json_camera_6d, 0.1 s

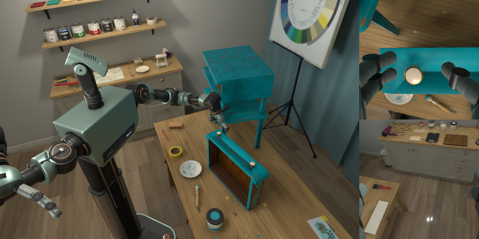R -330 231 502, 54 80 -27, -82 44 -37, 126, tips 0 -75 146, 12 74 147, -12 74 147. L 250 43 1425, 35 60 72, 46 56 -69, 54, tips 0 36 146, 12 -35 146, -12 -36 147. Camera 1324, -9 -78 -62
{"right": {"position": [-0.330, 0.231, 0.502], "rotation": [0.174, -0.422, -0.890, -0.822, 0.436, -0.367], "gripper": 0.126, "thumb": [0.000, -0.075, 0.146], "index": [0.012, 0.074, 0.147], "middle": [-0.012, 0.074, 0.147]}, "left": {"position": [0.250, 0.043, 1.425], "rotation": [0.814, -0.576, 0.080, 0.463, 0.559, -0.688], "gripper": 0.054, "thumb": [0.000, 0.036, 0.146], "index": [0.012, -0.035, 0.146], "middle": [-0.012, -0.036, 0.147]}}

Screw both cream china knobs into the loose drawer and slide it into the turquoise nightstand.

{"right": {"position": [-0.330, 0.231, 0.501], "rotation": [0.174, -0.422, -0.890, -0.822, 0.436, -0.367], "gripper": 0.126, "thumb": [0.000, -0.075, 0.146], "index": [0.012, 0.074, 0.147], "middle": [-0.012, 0.074, 0.147]}, "left": {"position": [0.242, 0.044, 1.426], "rotation": [0.847, -0.491, 0.204, 0.479, 0.539, -0.692], "gripper": 0.055, "thumb": [0.000, 0.036, 0.146], "index": [0.012, -0.035, 0.147], "middle": [-0.012, -0.035, 0.147]}}
